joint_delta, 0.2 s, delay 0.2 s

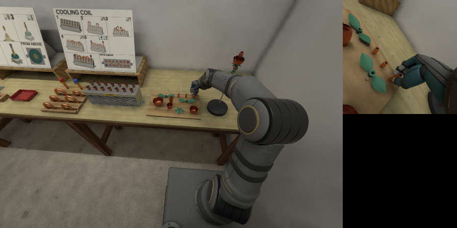R joints 14 18 21 100 4 26 -16, 557 73 45, 0 0 -100, 96 29 1, 4, tips 13 30 104, 20 48 105, 5 47 105. Torso joints 383. Camera 14 164 547, 61 5 -79, 8 -100 0

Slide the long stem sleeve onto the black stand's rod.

R500500500500500500500496t501507499i499495499m500496499
